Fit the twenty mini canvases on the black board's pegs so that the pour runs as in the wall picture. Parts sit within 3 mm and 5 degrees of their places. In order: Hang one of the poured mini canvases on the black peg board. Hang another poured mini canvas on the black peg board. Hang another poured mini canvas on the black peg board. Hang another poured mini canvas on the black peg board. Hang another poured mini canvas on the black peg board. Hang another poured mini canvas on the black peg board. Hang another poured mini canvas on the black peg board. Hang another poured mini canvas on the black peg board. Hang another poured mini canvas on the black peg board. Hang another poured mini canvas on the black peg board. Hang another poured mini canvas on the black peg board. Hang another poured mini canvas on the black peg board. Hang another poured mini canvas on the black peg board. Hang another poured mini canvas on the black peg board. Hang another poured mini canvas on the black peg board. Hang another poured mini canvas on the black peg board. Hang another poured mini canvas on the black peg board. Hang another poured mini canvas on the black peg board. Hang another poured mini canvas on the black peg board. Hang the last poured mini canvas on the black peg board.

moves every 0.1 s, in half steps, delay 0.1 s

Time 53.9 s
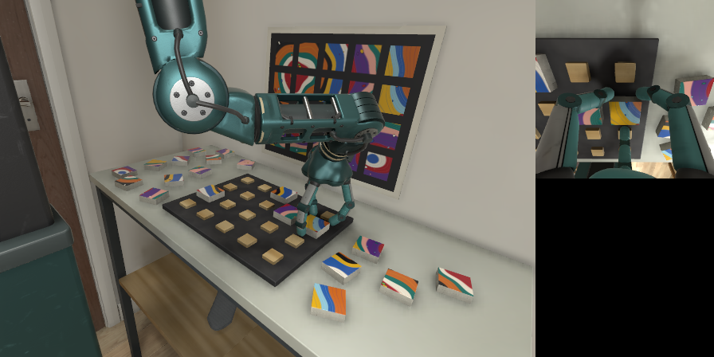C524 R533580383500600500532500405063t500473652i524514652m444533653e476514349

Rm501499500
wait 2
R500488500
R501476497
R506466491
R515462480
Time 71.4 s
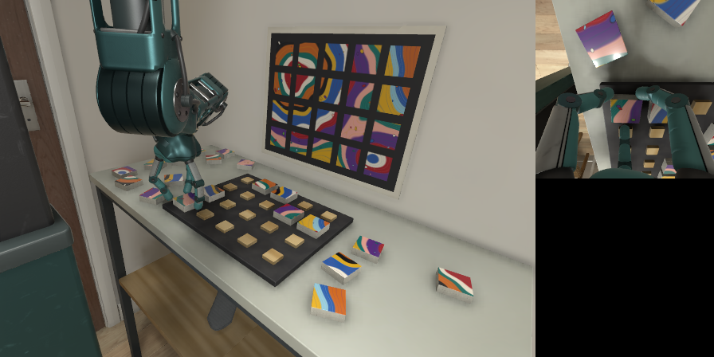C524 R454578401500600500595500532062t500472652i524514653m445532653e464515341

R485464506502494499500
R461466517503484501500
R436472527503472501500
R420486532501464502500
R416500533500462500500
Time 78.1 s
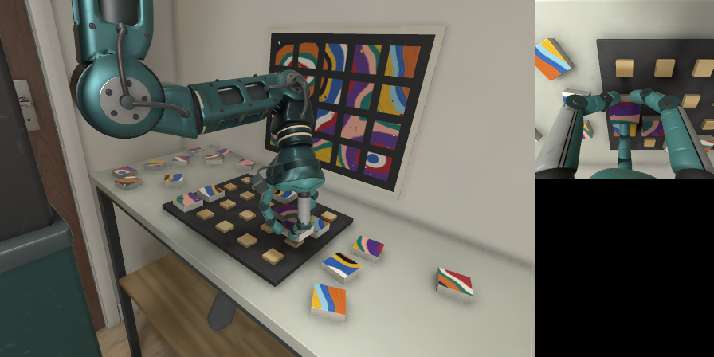C524 R515574362500600500468500595042t500483650i515509652m454527654e456514339

R496522498510502490500
R497520499509502492500
R499518498
R500512500502500499500
R500506500
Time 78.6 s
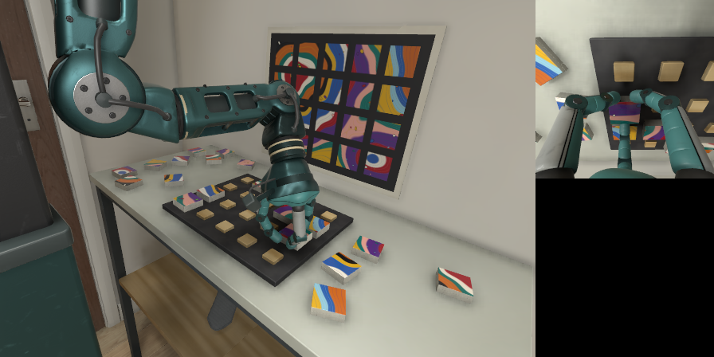C524 R514579361506600507469495595042t500483650i515509652m454527654e452513337

hold
hold
hold
hold
Rt500493500i506504499m498501500
Rt500490500i506503499m496502500
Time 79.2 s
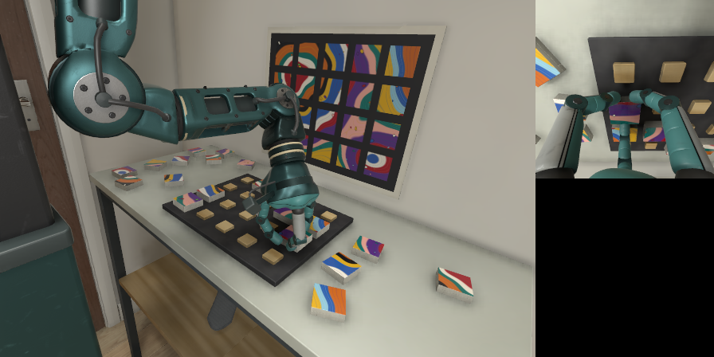C524 R515580361507600507469495595041t500483649i515509651m453527654e451513337

Rt500491499m496503500
R500500500t500495500i507504500
Rt500501500i505503501m500500501
Rt500502502i503502502m501499500
Ri500500501
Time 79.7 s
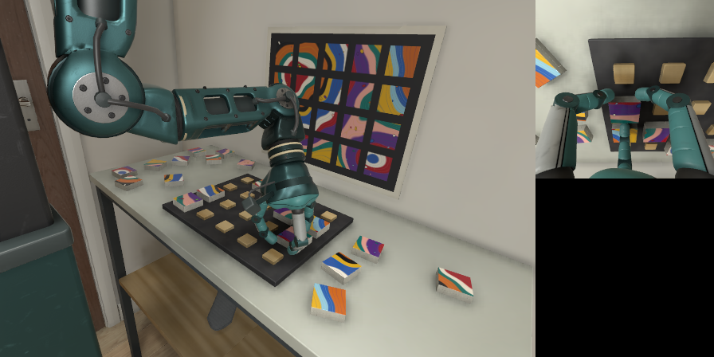C524 R514580361506600507469495595057t500475649i524514651m449529654e451513337

Rt500499502m501500499
Ri499500500
Rm500500499
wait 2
R500488500
R502476499500498500500
R508468497500494500500t500499501
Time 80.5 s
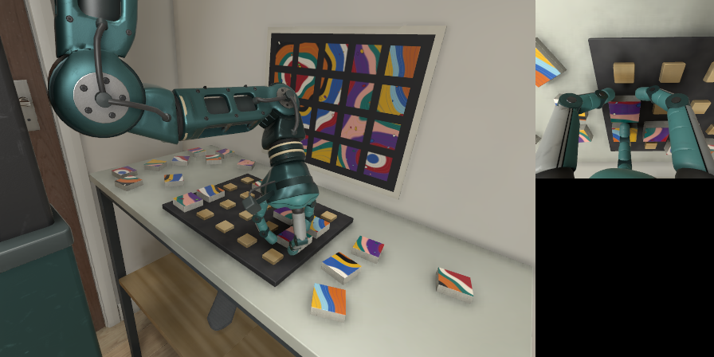C524 R514579361506600507469495595056t500475651i524514652m451528653e451513337

R517466496498486501500
R535468495496468501500t500499501
R552474491494452499500t500499500
R563484486493444500500m499500499
R569494484493440500500
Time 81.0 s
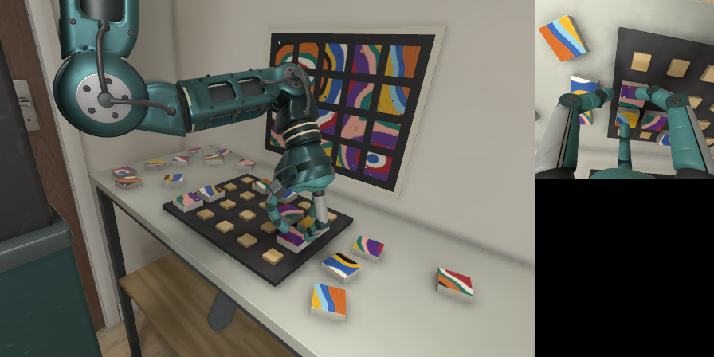C524 R521571360505600506449497586057t500473652i524514652m451528653e452514339

R568502485494438502500
R566506487494440502500i500500501
R559516487494446502500
R548524489496454501500
R530526494497472499500
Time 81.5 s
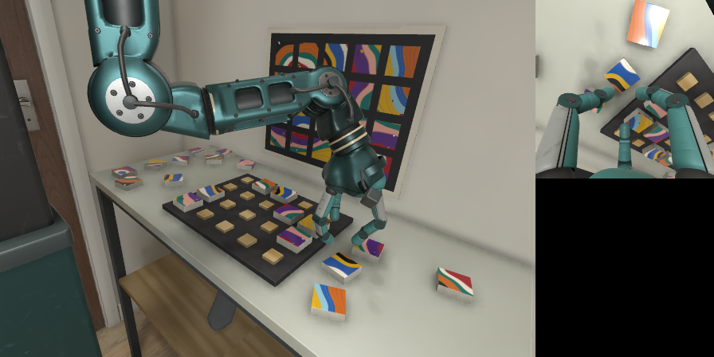C524 R539572356500600502412499547058t500473652i524514653m450529652e460515344

R512520497497488499500
R502512499
hold
hold
hold
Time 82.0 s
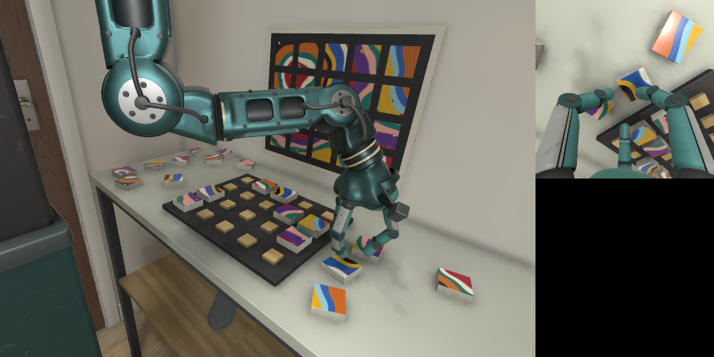C524 R543576355500600500406500535058t500473652i524514653m450529652e463515345

R500500500t500498500i510506499m510494500
Ri516509502m514492500
Ri516509502m513492501
Ri517510501m512493500
Ri514508499m511493500
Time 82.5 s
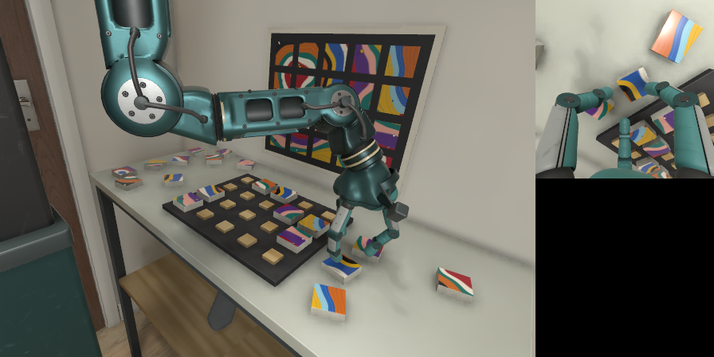C524 R543576355500600500406500535061t500471652i538522655m463522653e462515345

Ri513508498m511494499
Ri510506498m507496500
hold
hold
R500510500
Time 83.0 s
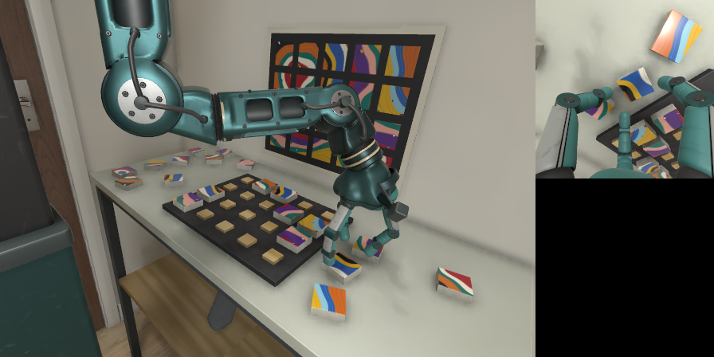C524 R543576355500600500406500535064t500471652i554531652m474515653e463515345

R502520499500502500500
R502526499
R501526502
R501524502
R500518500
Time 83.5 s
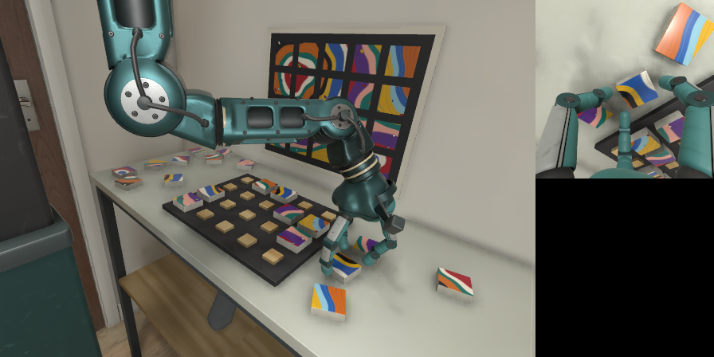C524 R543582355500600500407500536065t500471652i555532652m474515653e463515345

R500510500
hold
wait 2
Rt500510500i487492500m507496500
hold
Rt500508500i487492500m507496500
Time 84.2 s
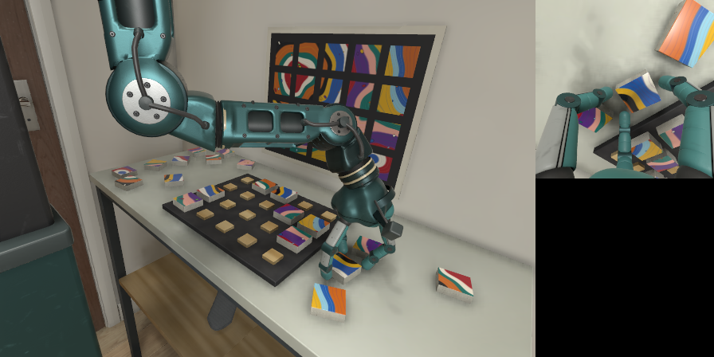C524 R543584355500600500407500536061t500473652i553531652m475514653e464515345

Ri489494500
Rt500504500i488493499m506496499
Rt500505499m509495498
Rt500506498m510494497
Rt500507497m511494496
Rt500507497m510494495
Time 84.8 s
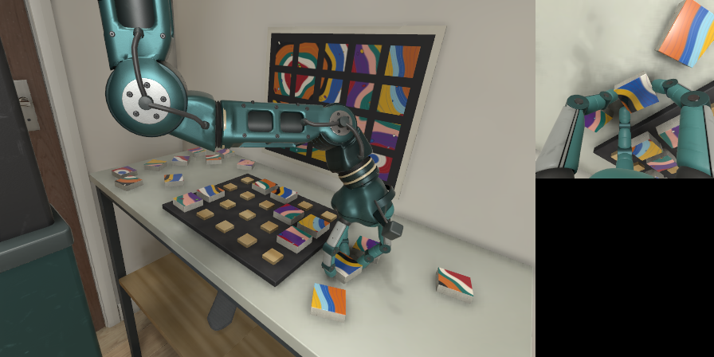C524 R543583355500600500407500536044t500481653i545526653m483510653e464515345

Rt500505497m508495495
hold
hold
R500488500
R500476500
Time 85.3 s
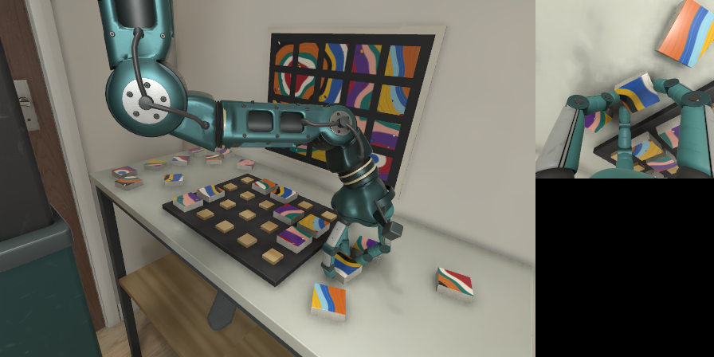C524 R543583355500600500407500536041t500483651i546527653m485509652e464515345

R495462503
R487454509
R463452530500498500500
R437454553501494502500
R416470569501492502500
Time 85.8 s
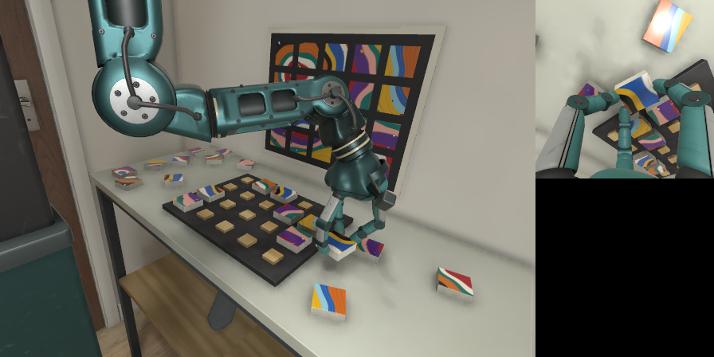C524 R538572359500600500406500535041t500483651i546527653m485509652e460515344

R407488576500492500500
R405498577500492500500
R405502577501492502500
R408502578501492502500
R406502579501492502500
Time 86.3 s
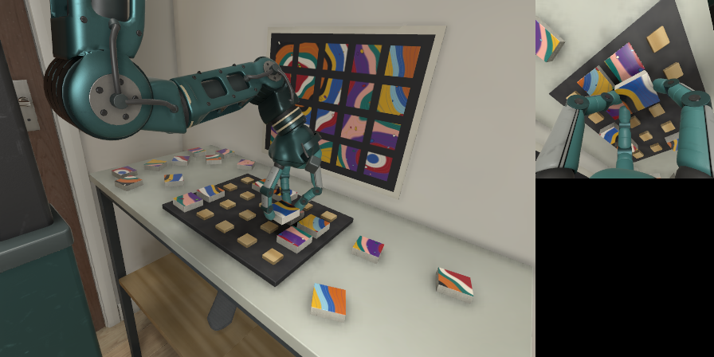C524 R513570379501600499404501528041t500483651i546527653m485509652e454514334

R406502579501492502500
R408504578502492503500
R416510572502494503500
R428516561501494502500
R454520539
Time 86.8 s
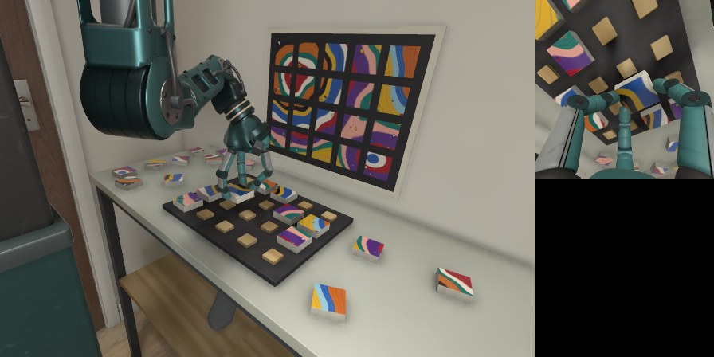C524 R490571399501600500402501521041t500483651i546527653m485509652e463514336

R476518519
R492512506
hold
hold
hold
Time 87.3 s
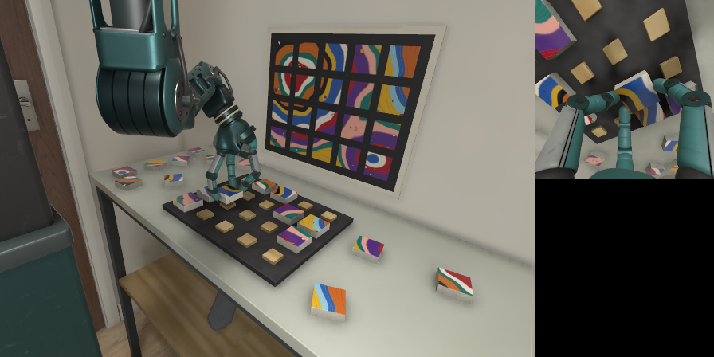C524 R485574403500600500402500520041t500483651i546527653m485509652e464515340

R501510502
R501520504
R499522503
R500520500
R500518500
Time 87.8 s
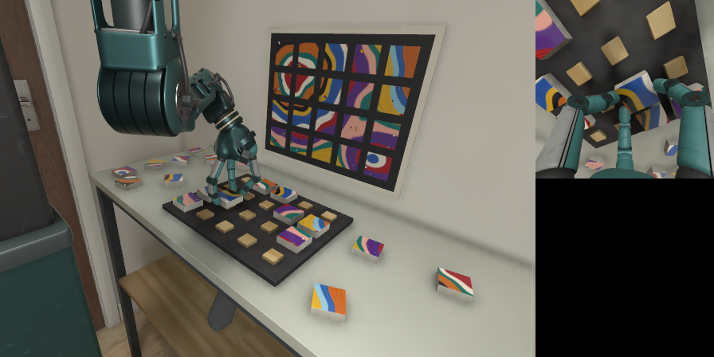C524 R485578403500600500402500520041t500483651i546527653m485509652e464515341

R500514500
hold
R500502500
hold
hold
Rt500490500i510506500m494504500
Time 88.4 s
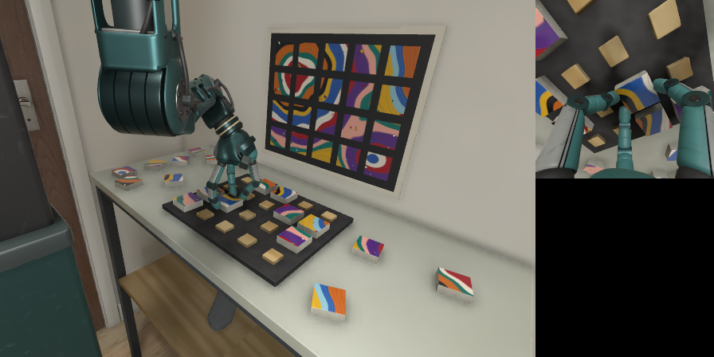C524 R485580403500600500402500520041t500483651i546527653m485508651e464515341

Rt500491499i513508499m494503499
Rt500493498i513508499
Rt500495500m493504500
Rt500498502i499500500m495503501
Ri496498501m497502502
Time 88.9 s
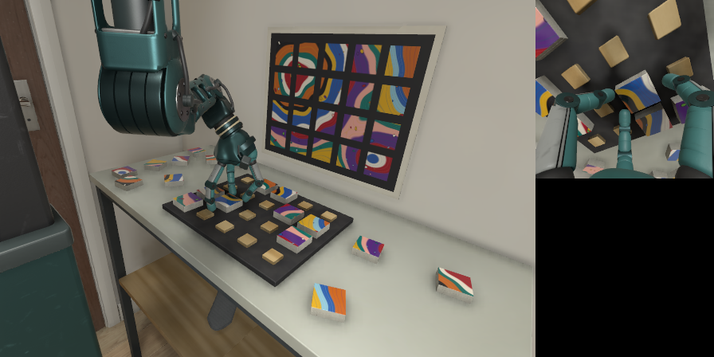C524 R485580403500600500402500520064t500474650i560534652m478513651e464515341

Rt500500502
hold
hold
hold
R500488500
R498476501
